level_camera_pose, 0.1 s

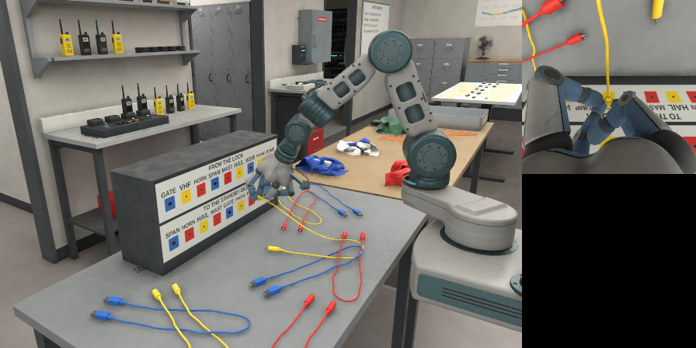R -11 452 1143, -42 86 29, -90 -36 -24, 22, tips 0 -25 127, -23 0 99, 0 17 156, -18 0 156. Base. Camera 571, -1 31 95, 100 2 0
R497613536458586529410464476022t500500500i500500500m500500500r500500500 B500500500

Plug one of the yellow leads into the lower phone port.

R496620537459586529409464477007m500480488r520500488
